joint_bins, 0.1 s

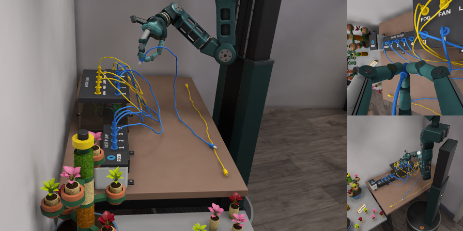R joints 39 -17 144 69 -81 131, 378 -1 1076, 54 32 -78, -67 -39 -63, 8, tips 0 -12 150, 9 5 150, -11 7 151. Torso joints 782. Base. Camera 954 1228 1529, -46 -77 -45, -88 47 8

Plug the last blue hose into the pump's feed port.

104 136 121 110 136 144 38 128 128 128 128 128 128 128 128 128 128 128 128 128
